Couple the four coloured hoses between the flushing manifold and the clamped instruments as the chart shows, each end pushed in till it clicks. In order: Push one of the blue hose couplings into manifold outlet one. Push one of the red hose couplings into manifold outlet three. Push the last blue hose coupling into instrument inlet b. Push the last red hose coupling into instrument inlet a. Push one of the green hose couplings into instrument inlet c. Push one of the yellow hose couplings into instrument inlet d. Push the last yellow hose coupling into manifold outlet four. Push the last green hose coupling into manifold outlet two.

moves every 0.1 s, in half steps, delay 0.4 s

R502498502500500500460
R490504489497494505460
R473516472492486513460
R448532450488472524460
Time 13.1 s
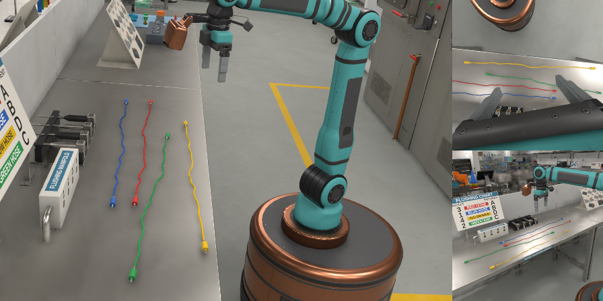C526 R504619620500600500540500408110

R426548429485462533464
R412558415484452539500
R404566404486448541500
R401570400490444538500
R399576400493444532500
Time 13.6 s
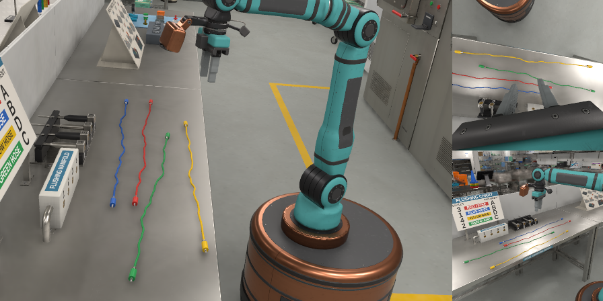C526 R497623613490599494551500414026

R399580400498444525500
R400582402501444518500
R404586404502444512500
R406590407501444506500
R411596411498444502500
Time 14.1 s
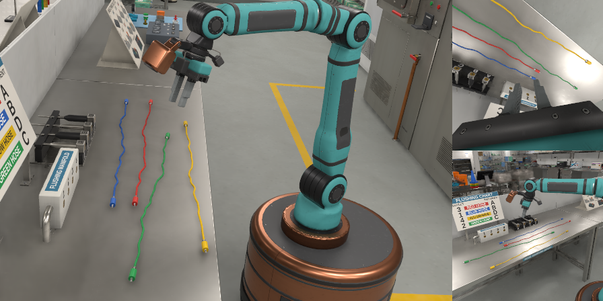C526 R477638593472594480579510439026

R414602416496446501500
R421608423495448497500
R431612434495450493500
R445610446494452491500
R461602460496458490500
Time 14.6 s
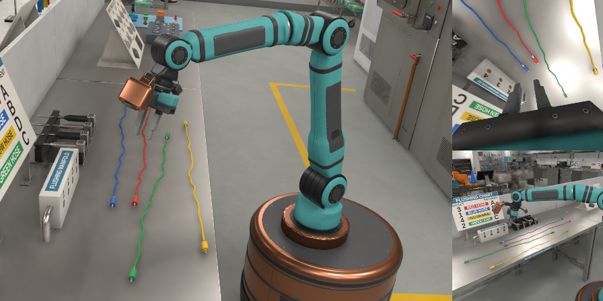C526 R458657574478593471595515474026

R476586475496466490500
R486570488499476492500
R493548495499486494500
R498526500499492496500
hold
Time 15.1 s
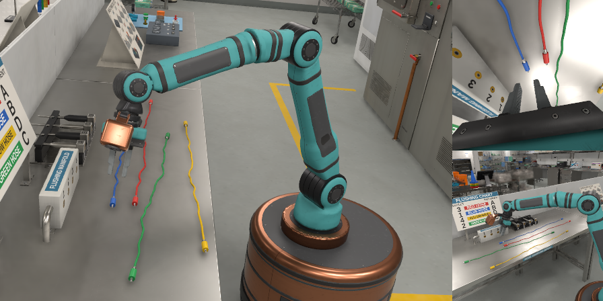C526 R447679563494593464599509506026

hold
hold
hold
hold
hold
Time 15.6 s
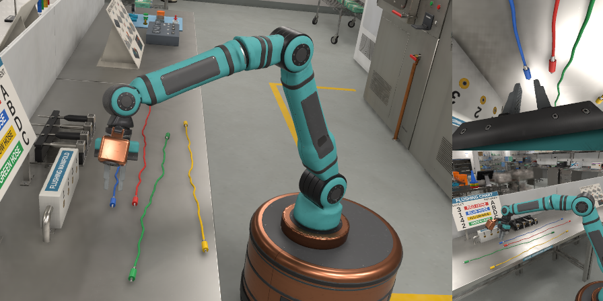C526 R445686562499593463599506512026

R502494502
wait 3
R502500502
R502518500500500498500
R502538500499502496500
R500552498
R500554500501502496500
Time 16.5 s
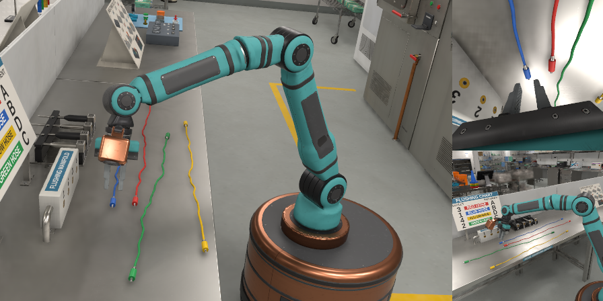C526 R446686562499593463599506512026

R500540500
hold
R502506502
hold
R502498502500500500474
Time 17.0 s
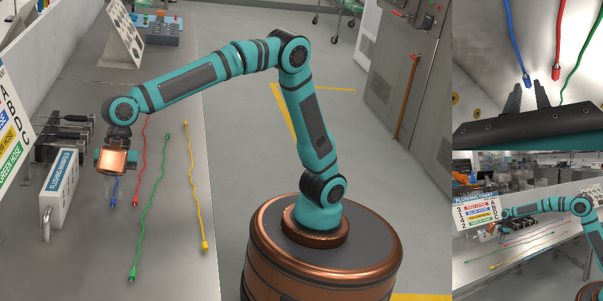C526 R446695562501593464599503511026

hold
hold
hold
hold
hold
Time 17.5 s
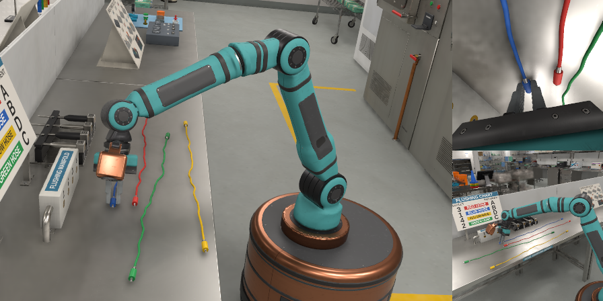C526 R446696562501593464599503511013

R500480498499508504500
R499464494499518506500
R498450490500534512500
R496450486502550514500
R493456481504562512500
R492460473503566508500
R490468465501568504500
R490474461498568498500
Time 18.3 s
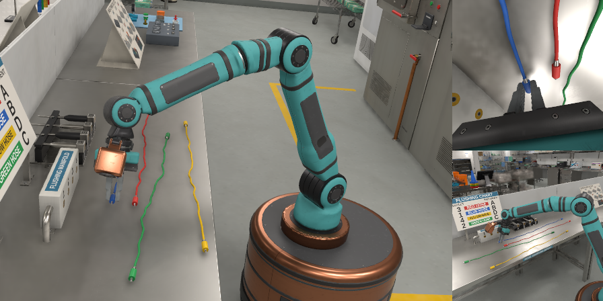C526 R445691560494593464600507499013

R489480457493568495500
R489486457491568491500
R489488455488568490500
R489494457488568490500
R487498457489568492500
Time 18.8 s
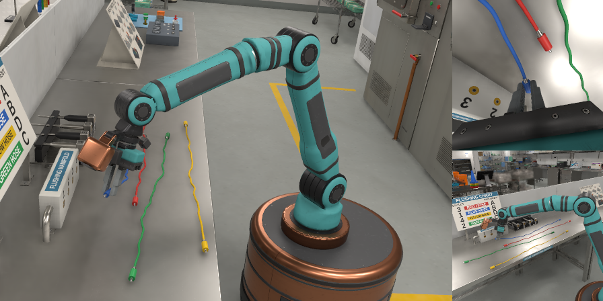C526 R443684554476593473588509454013

R487504457491568493500
R478504465493568497500
R470508474498568498500
R459504482502566502500
R454502489507560503500
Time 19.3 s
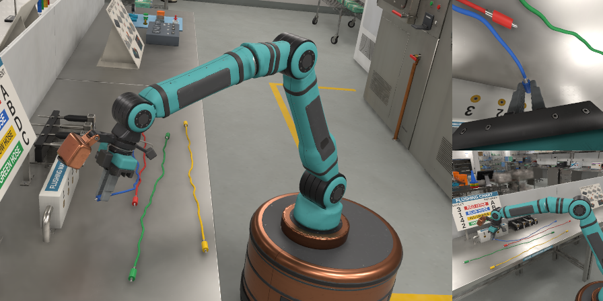C526 R441683545471593479557499418013

R455500495507542503500
R459498498504524501500
R472496500
hold
hold
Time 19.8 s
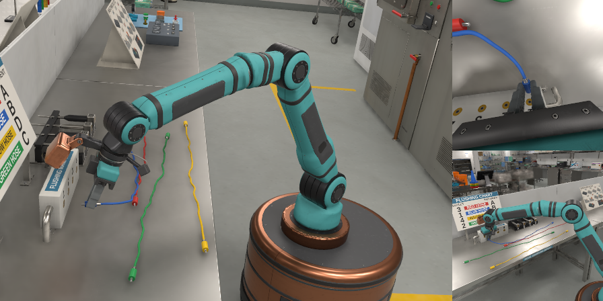C526 R433685539465593494514499401013

hold
hold
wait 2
R500498502
R490498502
R482500501498498500500
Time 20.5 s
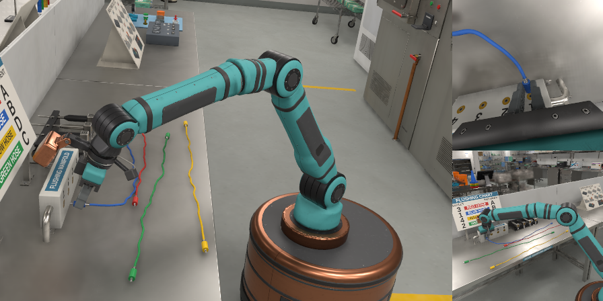C526 R429685539464593498507500400013

R478500501
R480498501
R484494501
R484494501
R484498501
R482498501
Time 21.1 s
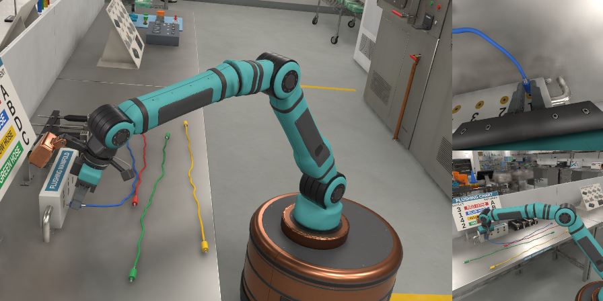C526 R426686539464593497508500400013

R482498501
R484498501
R486498500499500504500
hold
R498498500
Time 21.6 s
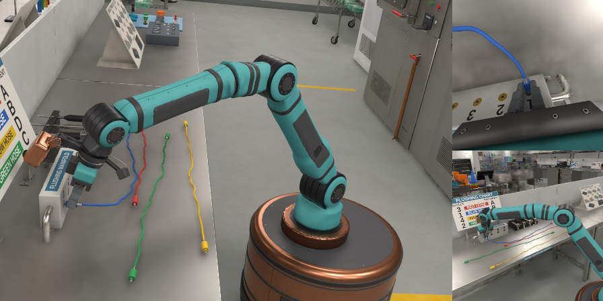C526 R424685539466594497508500400013

R502498502
hold
R502498502
hold
hold
hold
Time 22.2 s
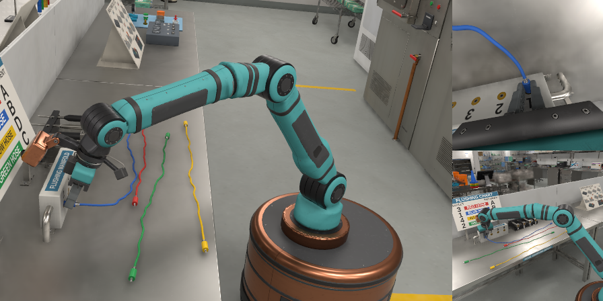C526 R423685539465593497508500400013

R503498504
hold
hold
R500496502
hold
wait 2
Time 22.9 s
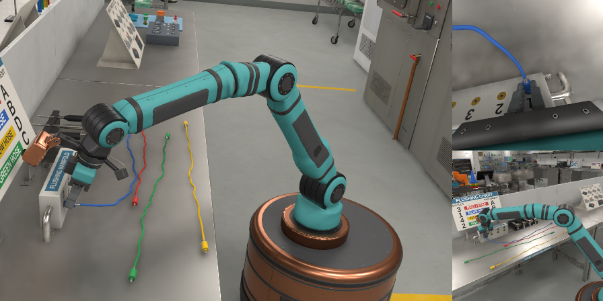C526 R423685539464593496508499400014

R502496502500500500513
hold
R502498502
hold
hold
hold
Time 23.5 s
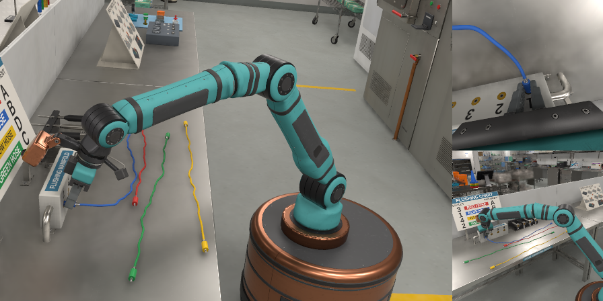C526 R423685539464593497508500400026

R502496502
R513480504
R528460508500496500500
R545442513496478499500
R553438518494456499500
R561442525496440499500
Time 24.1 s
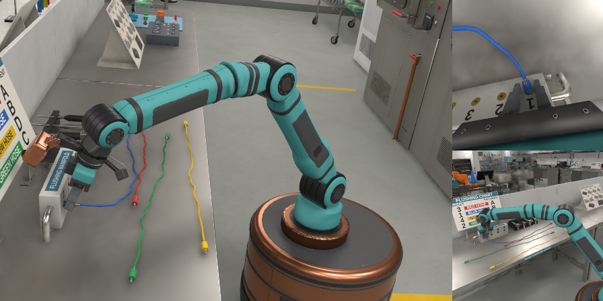C526 R423686539464593497508500400027

R564452530498432498500
R568466536504428499500
R569476542507428503500
R568486548509428507500
R567494550511430508500
